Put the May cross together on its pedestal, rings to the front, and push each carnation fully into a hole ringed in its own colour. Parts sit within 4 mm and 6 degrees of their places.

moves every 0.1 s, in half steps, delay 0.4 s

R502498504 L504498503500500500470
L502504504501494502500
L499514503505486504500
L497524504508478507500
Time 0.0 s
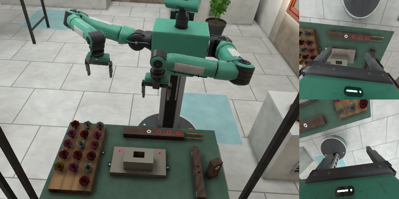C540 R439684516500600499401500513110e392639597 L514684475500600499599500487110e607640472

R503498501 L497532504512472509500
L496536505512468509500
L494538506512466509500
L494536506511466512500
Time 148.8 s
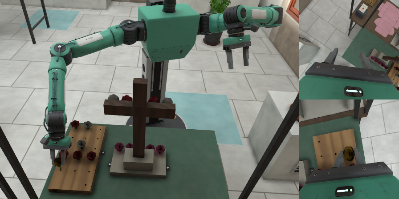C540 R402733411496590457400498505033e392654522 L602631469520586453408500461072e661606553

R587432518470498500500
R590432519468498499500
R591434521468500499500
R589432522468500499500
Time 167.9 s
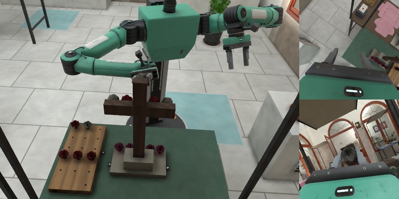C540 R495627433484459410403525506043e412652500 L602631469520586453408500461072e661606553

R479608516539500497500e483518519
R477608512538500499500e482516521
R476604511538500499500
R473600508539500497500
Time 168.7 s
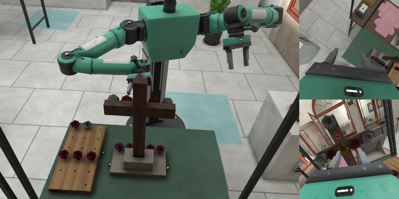C540 R488659449484496401404523515053e405657507 L602632469520586453408500461072e661606552

R447582483539500497500e469486540
R445580478539500497500e471488539
R440576474538500498500e475488534
R435574469538500499500e482486526
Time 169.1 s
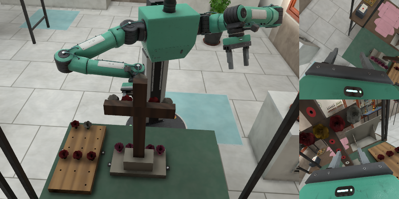C540 R481680448484524404404519521053e398658514 L602631469520586453408500461072e661606552

R433570466538500499500
R432566464538500498500
R430566463538500498500
R430566463538500498500
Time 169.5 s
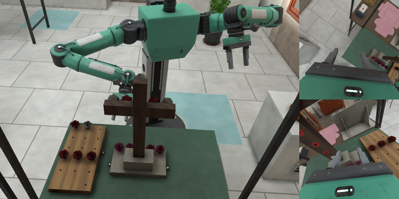C540 R469697443484550415405514526053e392655523 L602631469520586453408500461072e661606552

R433566466536500499500
R438566470534500500500
R444564473531500499500
R454562478527500499500
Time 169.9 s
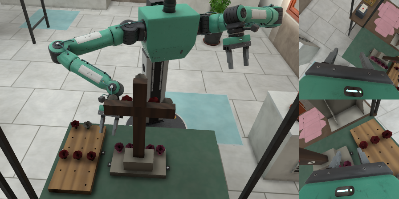C540 R454712435484571432405507529053e389653526 L602631469520586453408500461072e661606552

R469558485516500500500
R483550493509500500500
R493528499
R498506501
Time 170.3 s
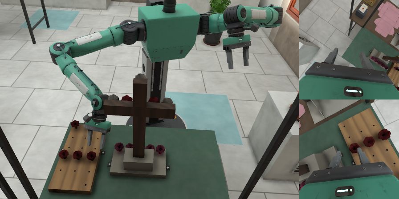C540 R440727428485586452405501531053e391655524 L602631469520586453408500461072e661606553

hold
hold
hold
hold
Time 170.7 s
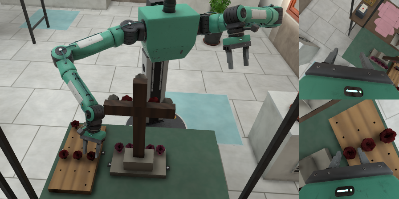C540 R435737425486591460405499530053e394658521 L602631469520586453408500461072e661606553

R502508504
R502518504
R502524504
R501522502
R501512502
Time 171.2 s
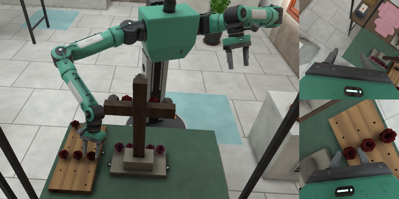C540 R435737425486590460405499530053e394658521 L602631469520586453408500461072e661606553

hold
hold
R502498504501500502473
hold
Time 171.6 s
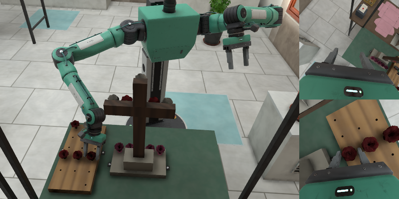C540 R435742425486590460405498530053e394659520 L602631469520586453408500461072e661606553

hold
hold
R501484502
R501462502e496484502
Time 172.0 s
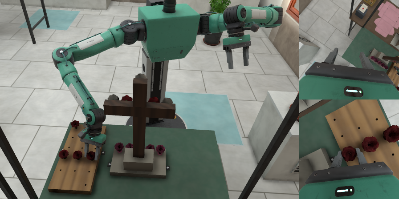C540 R436743425485590460405498530042e395659520 L602631469520586453408500461072e661606553

R501440502
R502430504497500499493
R500424504494500501500
R499418507491500500500
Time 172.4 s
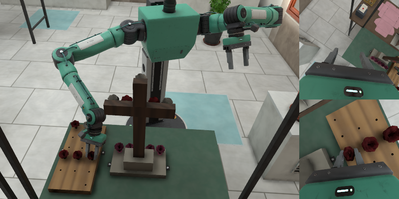C540 R436741425485591460405498530033e395659520 L602631469520586453408500461072e661606553

R499410507487500500500
R500404509482500501500
R500398512476500502500
R500394513471500502500
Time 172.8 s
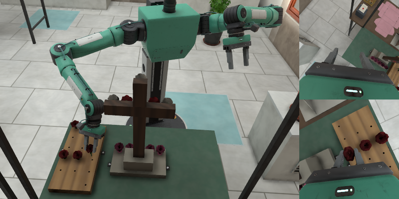C540 R436727426485589458405498530033e392655522 L602631469520586453408500461072e661606553

R500390516469500501500
R500386516464500501500
R499384519462500502500
R502384520462500502500
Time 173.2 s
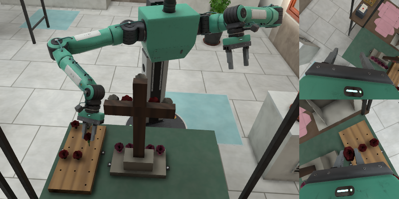C540 R435707427485582445405502530033e388651529 L602631469520586453408500461072e661606553

R506388519462500501500
R513394520462500501500
R520402521461500503500
R528408521461500503500
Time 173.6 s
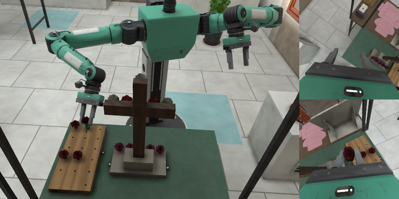C540 R435683430484566426405509529033e383647539 L602631469520586453408500461072e661606552

R538418523460500501500
R547426524462500501500
R559438525462500502500
R571448525462500502500
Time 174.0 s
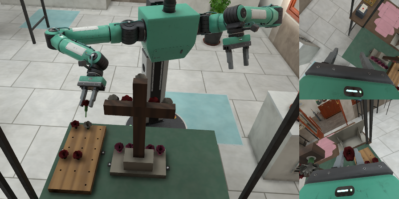C540 R438662434483543411404515525033e380645546 L602631469520586453408500461072e661606552

R582460526461498503500
R591470525461500503500e536514419 Le498502496
R599480526462500501500
R606482527462500501500
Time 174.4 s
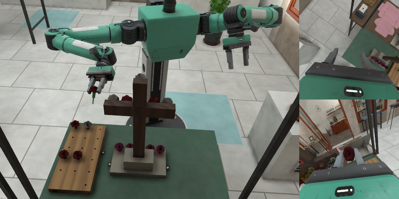C540 R448648439483517403404520521033e381645545 L602631469520586453408500461072e661606552

R606492524464500501500
R602494520465500503500
R594494513467500502500e584536408
R587494505471500502500e579526420
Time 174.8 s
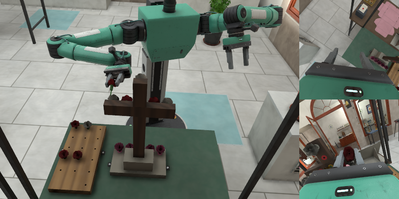C540 R468643444483489402404524514033e387648530 L602631469520586453408500461072e661606552

R568492490478500501500
R536494474487500500500
R511496471
R501496486
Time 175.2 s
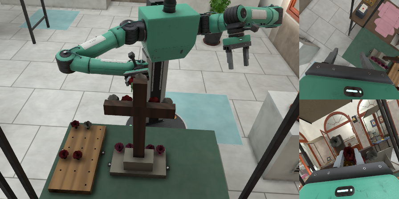C540 R488642447484466407404525508033e403656509 L602631469520586453408500461072e661606552

hold
hold
hold
hold
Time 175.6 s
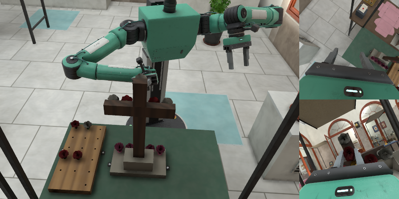C540 R495641441484458411404526506033e412659501 L602631469520586453408500461072e661606552

hold
R500498504
hold
hold
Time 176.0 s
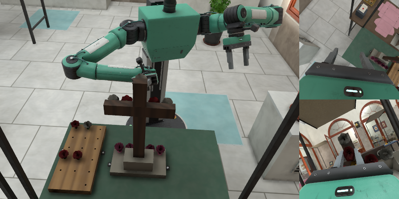C540 R495641441484459410403526506033e412659501 L602631469520586453408500461072e661606552

hold
R501500497498500501500
R500500491498498501500
R500500487
R499498485
R499498482
R501498481
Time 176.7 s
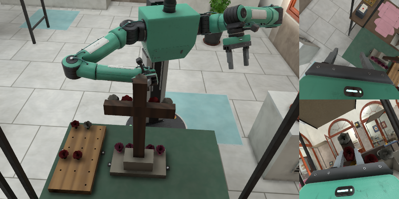C540 R495642441484458411403525505033e412659501 L602631469520586453408500461072e661606552

R499498482
R500498479
R498498480
hold
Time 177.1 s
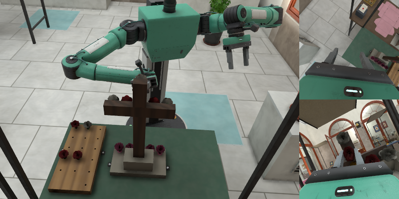C540 R495642437485458411403525505033e412659501 L602631469520586453408500461072e661606552

R500500491
hold
R501498493
R499498485
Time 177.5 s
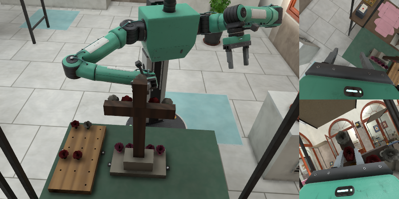C540 R495642435485458411403525505033e412659501 L602631469520586453408500461072e661607552

R498498476
R499498469e506492494
R499498469
hold
hold
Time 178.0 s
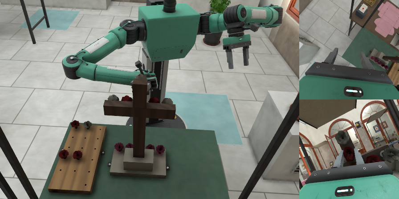C540 R495642434485458411403525505033e412659501 L602631469520586453408500461072e661607552

R499500494
R498500505
R498500505
hold
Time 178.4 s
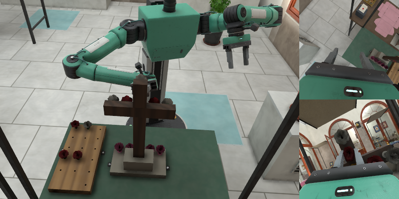C540 R495641431485457411403525505033e413658500 L602631470520586453408500461072e661606552

hold
hold
R499500503502500499511
hold
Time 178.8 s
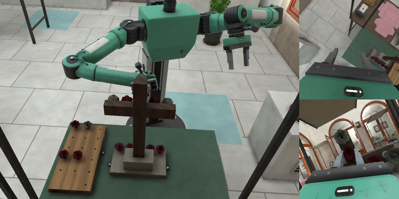C540 R495641432485457411403525504033e413659500 L602632468520586454408500461072e661607552

hold
hold
R502496508
R503496530
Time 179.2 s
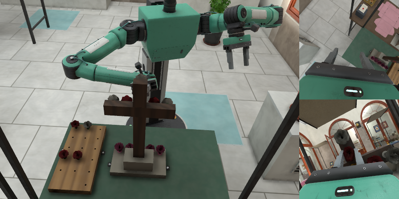C540 R495641432485458411403525504036e412659501 L602631469520586453408500461072e661606552

R500500555501500502500
R490516569509500500500e484500513
R476536568518500499510e474500523
R461556549530502500500e464502534
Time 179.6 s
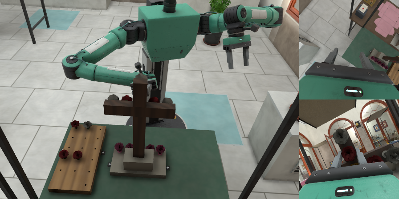C540 R495642432485458410403526505044e412659501 L602631469520586453408500461072e661606552

R450568525536502499500e455500543
R446572509538500498500e453490548
R446574505538500498500
R445574503540500499500
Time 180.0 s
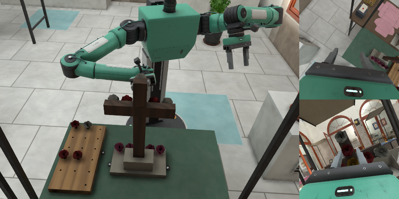C540 R492645444485464408403525506053e409659504 L602631469520586453408500461072e661606552

R445574503540500499500
R444574501538500499500
R443572497538502498500
R441572491539502497500
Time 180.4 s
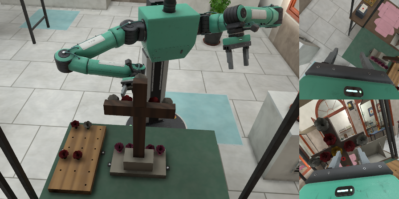C540 R481661447484490402404524513054e399657514 L602631469520586453408500461072e661606552

R439572488540500499500
R438572486538500499500
R436572483538500499500
R434572479539500497500
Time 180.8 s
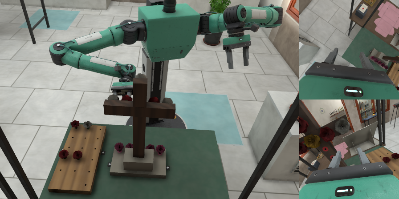C540 R469676447484517403404520520054e390654526 L602631469520586453408500461072e661607552

R431570474539500497500
R430570472538500499500
R428570469538500499500
R430570468538500498500
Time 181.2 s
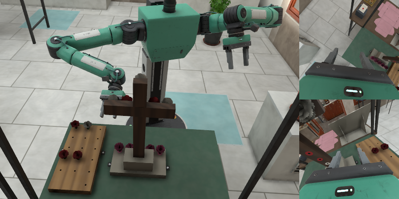C540 R456692443484544412404515525054e385651535 L602631469520586453408500461072e661607552

R430568468538500498500
R434568470536500499500
R439568472534500500500
R445568475530500500500e519512460
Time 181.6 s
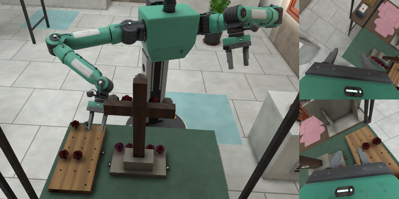C540 R440708437484567428405508529054e383649538 L602631469520586453408500461072e661607552

R454566479525500500500
R467556486516500500500
R482550496509500500500
R494528501
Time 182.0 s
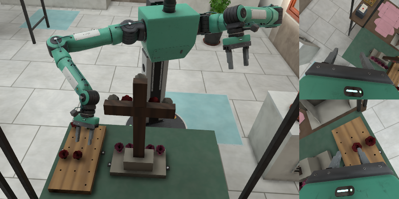C540 R426723430485584448405502530054e385652534 L602631469520586453408500461072e661607552

hold
R501496502
hold
hold
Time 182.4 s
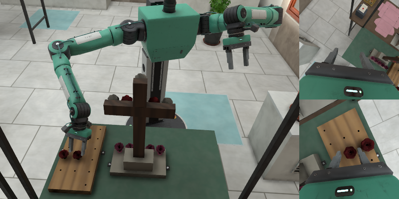C540 R419736426486590460405498530054e389654528 L602631469520586453408500461072e661607552

hold
hold
hold
R503496501
hold
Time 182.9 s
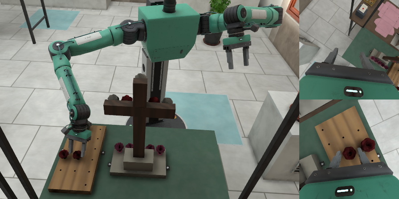C540 R418737426486590460405498530054e389655528 L602631469520586453408500461072e661607552

hold
R502496504
R502502504
R500514504
R500522504
R502524504501500502500
R503516501
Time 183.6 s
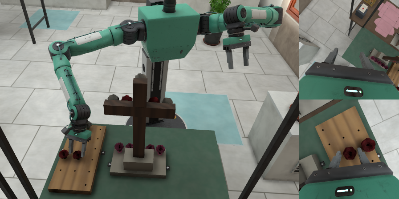C540 R419737426486590460405498530054e389655527 L602631469520586453408500461072e661607552

hold
R499498503500502500500
R500496504500502500472
R500496504500500500500
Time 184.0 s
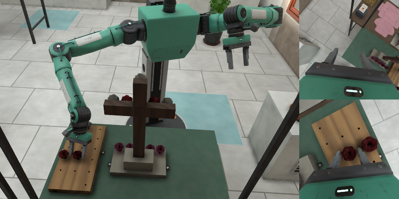C540 R419742426485590460405498530054e390656527 L602631469520586453408500461072e661607552

R501498502
hold
R501494502
R501474502
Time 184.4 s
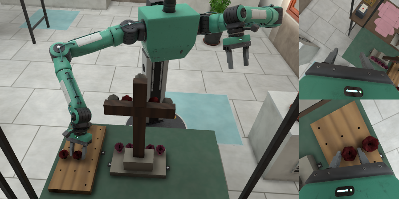C540 R419742426485591460405498531044e390656526 L602631469520586453408500461072e661607552

R501450502
R502434504
R505426504
R509422504496500500500
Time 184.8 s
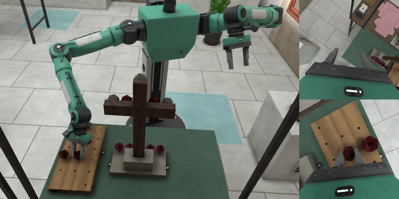C540 R418742426485591460405498530032e390656526 L602631469520586453408500461072e661607552

R515418503492500502500
R523416505488498502500
R533414510483498502500
R548420513475496504500
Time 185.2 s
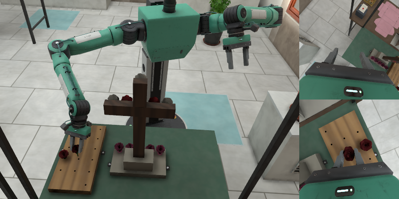C540 R419729426485590460405498531032e388653529 L602631469520586453408500461072e661607552

R560428513469496506500
R569440514464494506500
R572450515463494507500
R573456517461494508500
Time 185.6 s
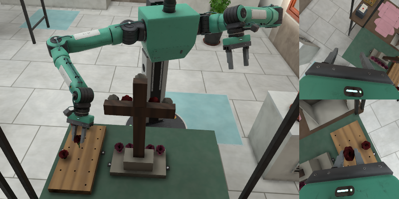C540 R424712427484586451405499530032e386650533 L602631469520586453408500461072e661607552

R574458519463494507500
R572458520463494507500
R571456518462496505500e512506473
R571458521460496506500e517510468
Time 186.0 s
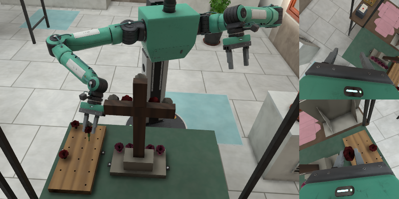C540 R438700430483569430403502526032e384649536 L602631469520586453408500461072e661607552

R570458519461494508500e519514464
R567462523463494507500e523520462
R565462524463496507500e527524458
R564464525461496508500e531524453
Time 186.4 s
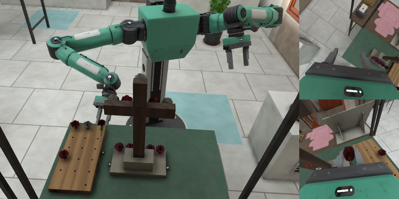C540 R453691433483547413402504521032e386651533 L602631469520586453408500461072e661606552

R564464525461494508500e534526454
R562464525461494508500
R560466526463496507500
R558468527463496507500
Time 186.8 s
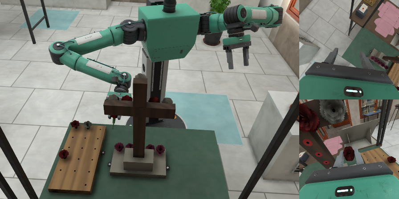C540 R467684438485521403401504516032e390654525 L602631469520586453408500461072e661606552

R557470526463494507500
R554472523463494507500
R549474519465496508500
R547474511469496506500e540516465
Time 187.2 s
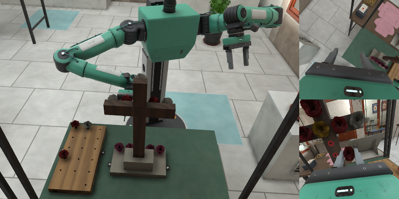C540 R480677442488493401401503512032e397660517 L602631469520586453408500461072e661607552

R541476500471496505500e537512468
R526484481480498504500
R512494468
R504494475498498501500
